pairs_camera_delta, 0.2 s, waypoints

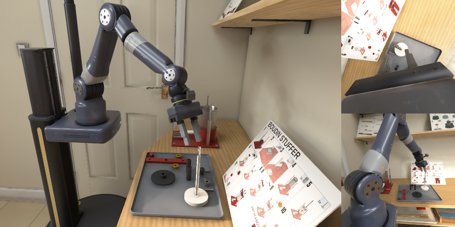R 74 88 729, 26 96 -6, -80 19 -57, 38. Base. Camera 546, 2 -94 -33

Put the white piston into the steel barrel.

position x=+9 y=+32 z=-2 | base forward=+0 left=+0 turn_left=+0.0
